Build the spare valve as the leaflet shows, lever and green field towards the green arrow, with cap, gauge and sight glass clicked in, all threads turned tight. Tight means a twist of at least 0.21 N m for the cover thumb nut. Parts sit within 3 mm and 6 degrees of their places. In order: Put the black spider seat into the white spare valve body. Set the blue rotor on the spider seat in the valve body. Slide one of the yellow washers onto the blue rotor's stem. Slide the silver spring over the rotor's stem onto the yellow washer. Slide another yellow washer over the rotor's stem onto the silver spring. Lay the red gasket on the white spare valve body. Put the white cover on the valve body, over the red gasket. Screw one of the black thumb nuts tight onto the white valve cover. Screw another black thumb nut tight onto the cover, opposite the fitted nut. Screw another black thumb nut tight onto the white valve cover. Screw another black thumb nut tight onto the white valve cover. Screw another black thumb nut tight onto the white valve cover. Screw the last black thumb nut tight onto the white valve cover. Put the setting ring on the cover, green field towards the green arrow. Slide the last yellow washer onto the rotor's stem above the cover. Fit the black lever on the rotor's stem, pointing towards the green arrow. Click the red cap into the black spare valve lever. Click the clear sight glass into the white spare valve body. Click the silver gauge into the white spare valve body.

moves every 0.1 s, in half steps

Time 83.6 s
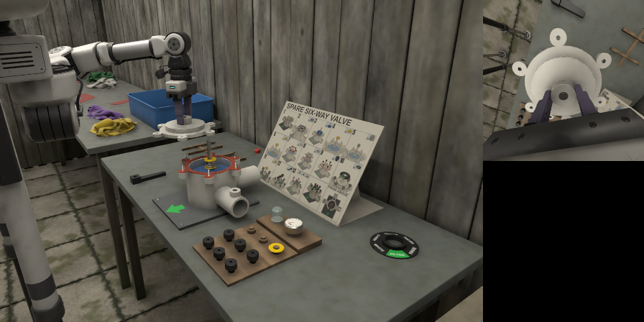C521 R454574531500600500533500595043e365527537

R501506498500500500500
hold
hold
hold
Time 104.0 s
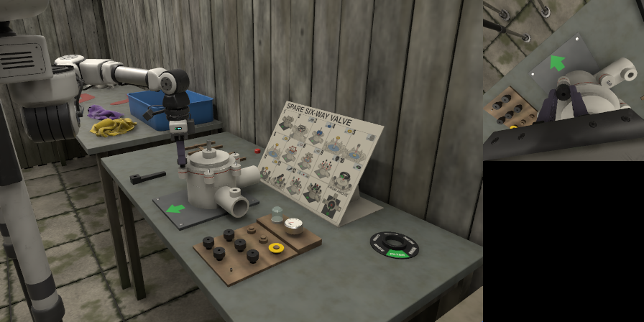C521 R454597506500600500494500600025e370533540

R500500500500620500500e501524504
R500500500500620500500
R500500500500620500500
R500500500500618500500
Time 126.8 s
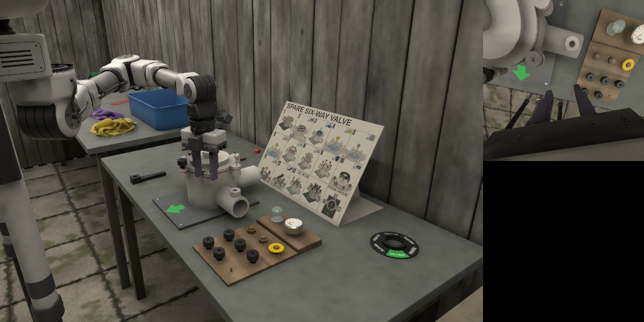C521 R476598474500600500590500456040e413534541

R557546418500432500500
R557544418500432500500
R557546418499430498500
R555546421499430498500e597530448
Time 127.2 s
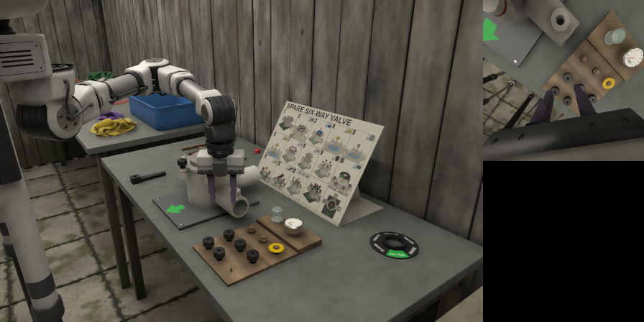C521 R488608457500600500600500503040e436537532

R557546418499430498500e593534443
R557544418499432498500
R555544421499432498500
R551548428499438498500
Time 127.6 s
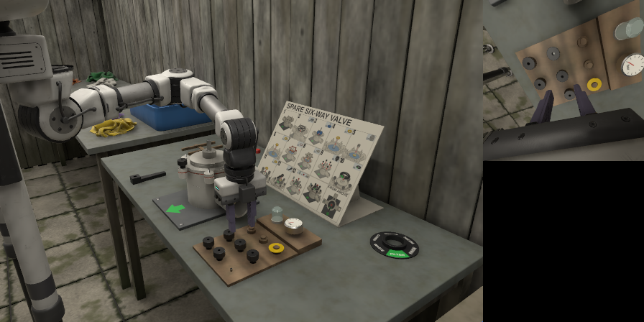C521 R499617441500600501588500548040e454543520

R542548439500448500500
R524532463500468500500
R509512487
hold
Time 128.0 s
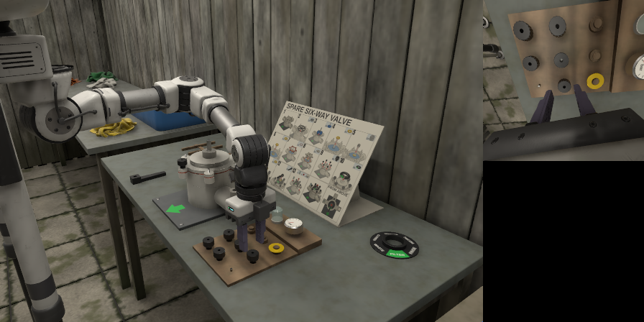C521 R503623434500600501577500564040e462547512

hold
hold
hold
hold
R502522499
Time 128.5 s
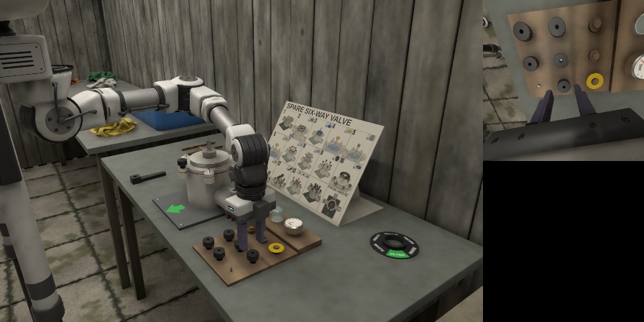C521 R504623434500600501577500564040e462547512

R504544499498500499500
R502542499
R501524502
hold
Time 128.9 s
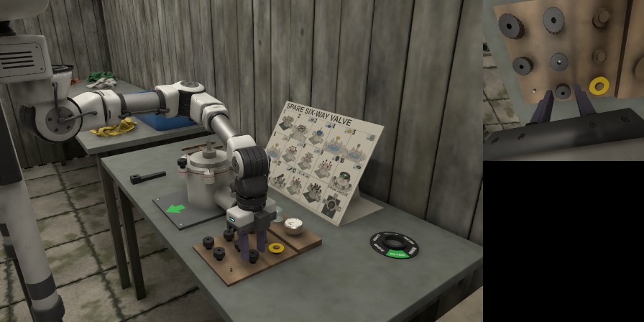C521 R504630434500600500577500564040e462551512

hold
hold
R500500500500500500476
hold
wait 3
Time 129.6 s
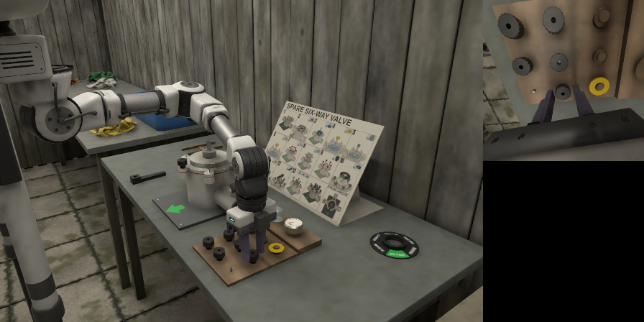C521 R504630434500600500577500564029e461551512

hold
hold
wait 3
R499468502500498500500
R499436511500492500500
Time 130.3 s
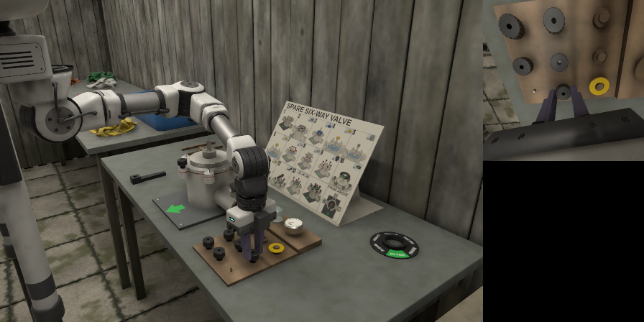C521 R504628434500600499577500564026e461550512

R495418539500468500500
R491422567501442502500
R490430591501422502500e436468559
R489442602501412502500
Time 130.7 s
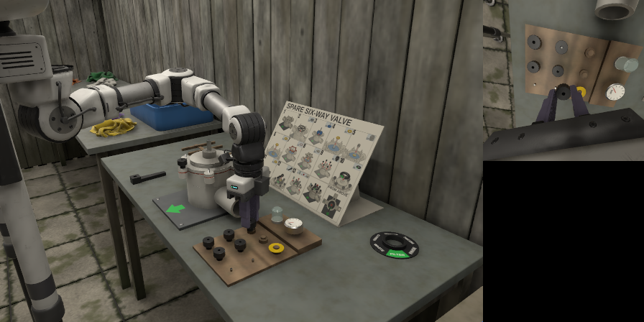C521 R503612446500600500550500587026e453542521

R486448607501408502500
R487450608502408499500
R486450607502408499500
R486450607500408500500
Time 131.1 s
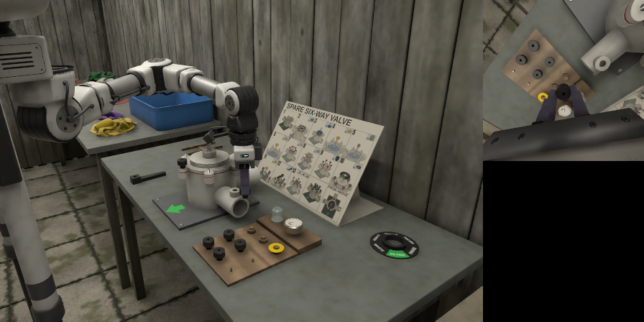C521 R500601468501600500487500599026e436535532

R489450608501408502500
R489450608501408502500
R488450606500408500500
R487454608500408500500e432474516
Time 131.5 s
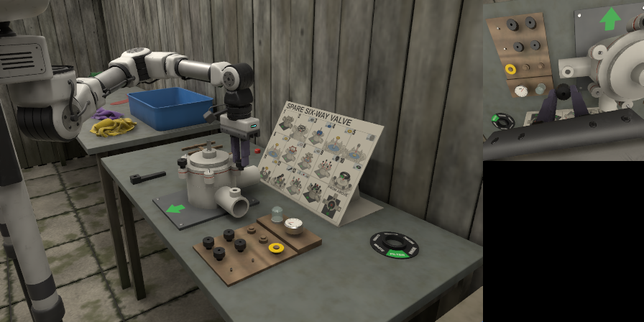C521 R498592487500600500435500576026e420528537

R486464613500404500500e437478513
R486478615500402500500e442480509
R487488617502400501500e450484507
R486496615501400502500
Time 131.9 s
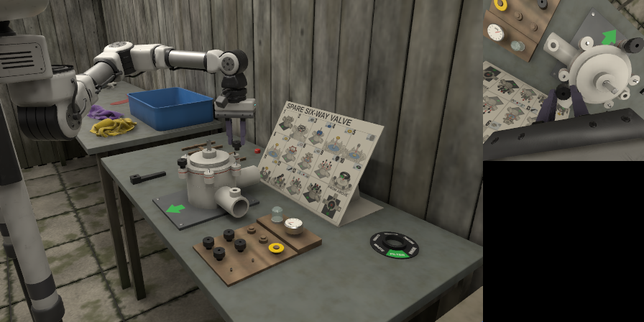C521 R495586511500600500402500518026e408524540

R487516604500410500500
R489534587502424499500
R495534552502454499500
R498520521
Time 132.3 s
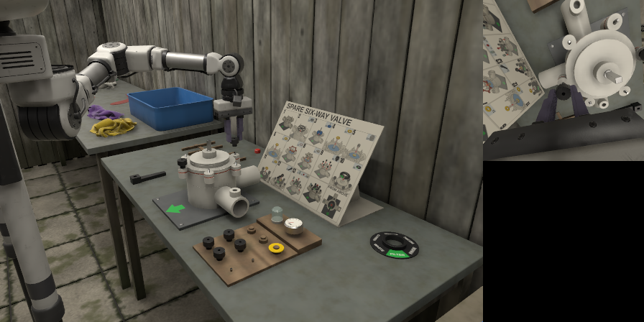C521 R492590530500600500409500459026e403525541

R501508504
R500502500
hold
hold
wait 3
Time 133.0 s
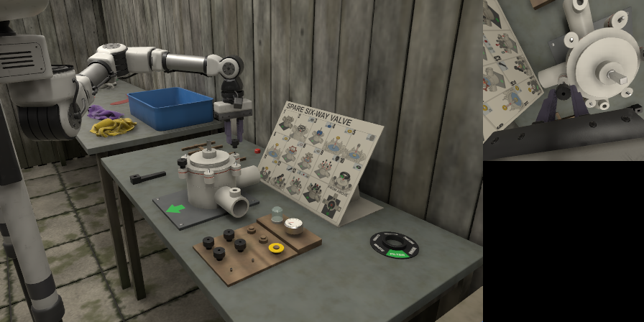C521 R492591531500600500410500457026e403526541

R500508500500484500500
R499516498498470501500
R499518498498462501500
R500514500500462500500
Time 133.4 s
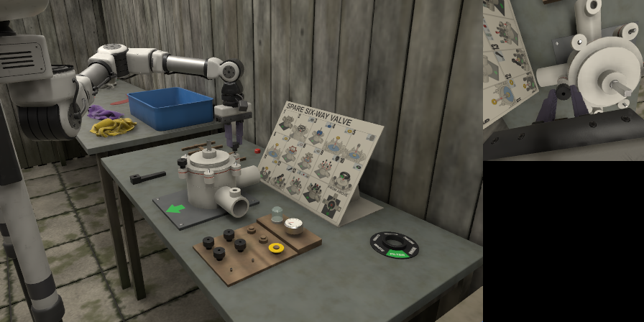C521 R492594531500600500418499442026e403526541

R500510500500462500500
R500508500500462500500
R500508500500462500500
R500508500500462500500
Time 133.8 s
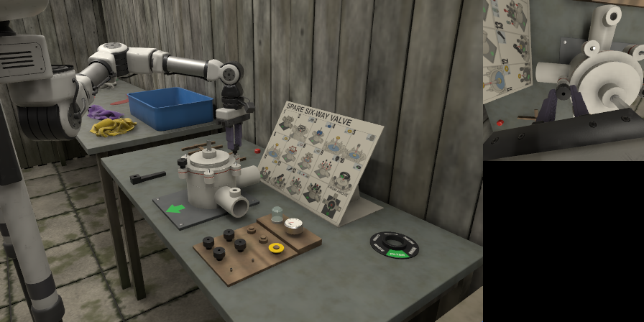C521 R492596531500600500440500420027e403525541

R500508500500462500500
R500508500500464500500
R498508501500476500500
hold
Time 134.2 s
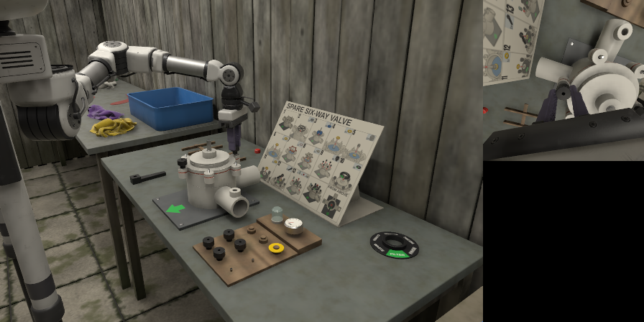C521 R492596531500600500457500410026e403524540

hold
R500506500500546500500
R500504500500592500500e500526506
R500504500500618500500
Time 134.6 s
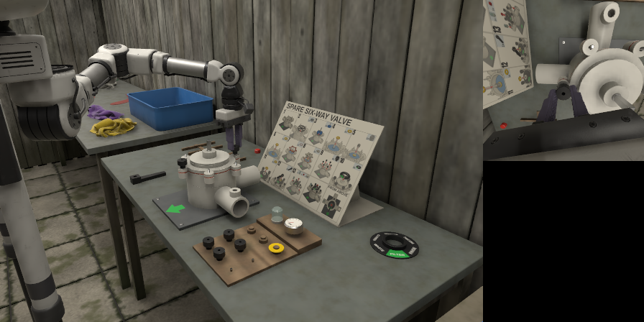C521 R492596531500600500426500433026e403526541

R500502500500620500500
R500502500500622500500
R500502500500622500500
R500502500499620498500
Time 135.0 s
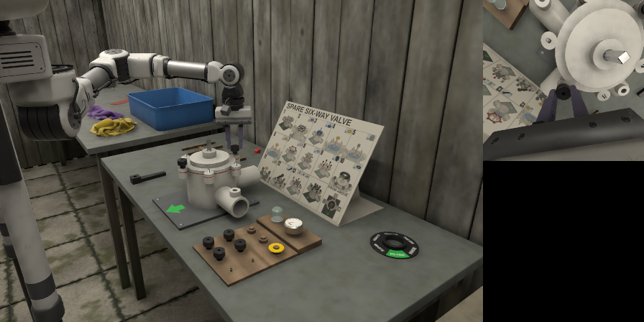C521 R492596531500600500401500510026e403530542

R499502498499620498500
R499502498500620500500
R499502498500622500500
R498502501500620500500
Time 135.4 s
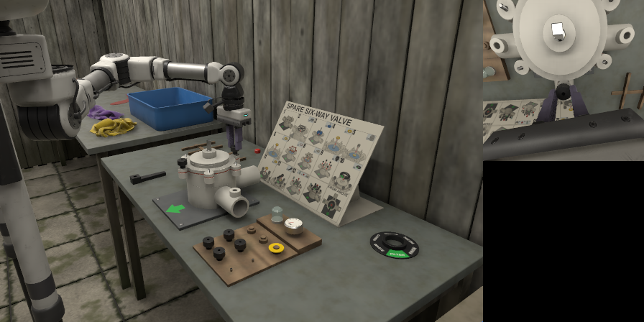C521 R492596531500600500441500581026e403533542

R498502501500620500500
R498502501500620500500
R498502501500620500500
R498502501500620500500
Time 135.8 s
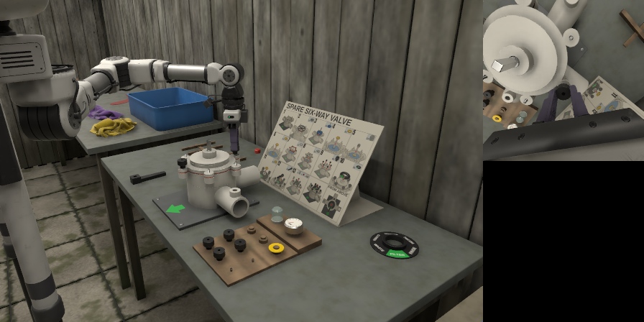C521 R492597531500600500521500598026e403535543

R498502501500618500500
R498502501500618500500
R498500501500620500500e501520502
R498500501500620500500
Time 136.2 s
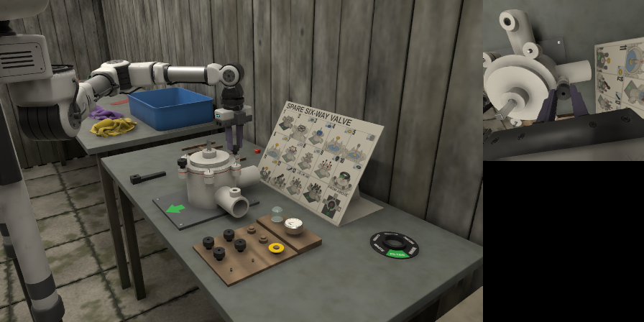C521 R492597531500600500587500550026e403538543

R498500501500618500500
R498500501500618500500
R499500502500618500500
R499500502500620500500
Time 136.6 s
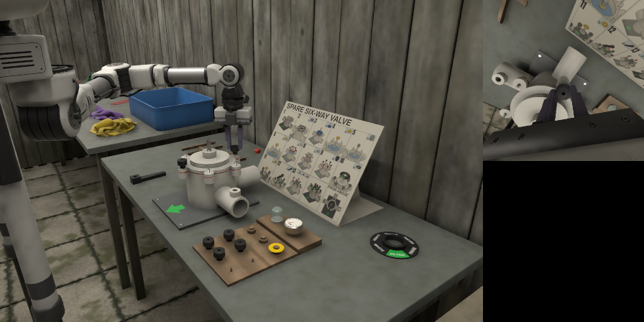C521 R492597531500600500595500470026e403540543

R501500502500620500500
R501500502500618500500
R500500500500618500510
R500500500500618500508
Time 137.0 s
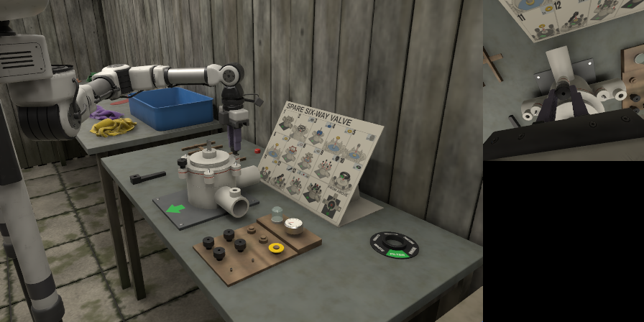C521 R492597531500600500551500414026e403541543

R500500500500604500500
R500500500500526500500
R500500500500442500500
R500500500500392500500
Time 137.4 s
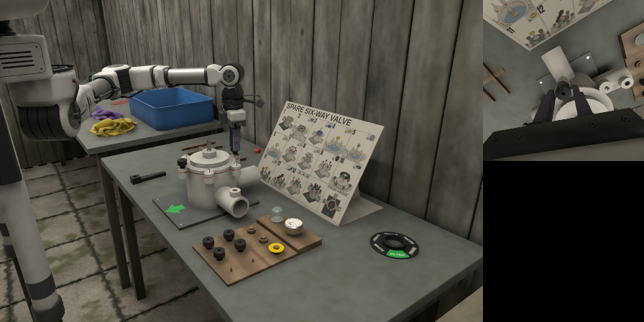C521 R492597531500600500539500408034e403541543

R500500500500382500500e500498500
R500500500500380500500
R500500500500380500500
R500500500500380500500
